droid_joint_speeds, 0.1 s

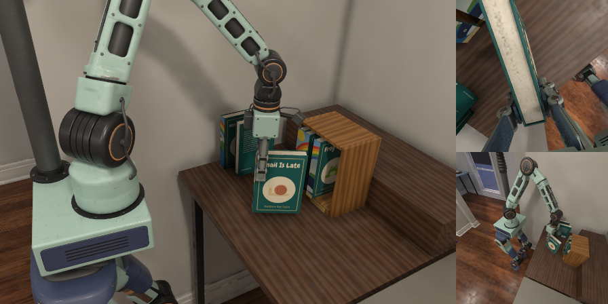R joints -46 25 -44 122 27 43 6, 418 55 159, -1 1 -100, -39 -92 0, 25. Torso joints 360. Base. Camera 5 -720 752, 32 79 -53, 93 -37 2

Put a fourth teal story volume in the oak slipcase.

[0.59, 0.11, 0.30, -0.29, -0.08, 0.08, -1.33, 1.00, 0.003, 0.000, 0.000, 0.00]
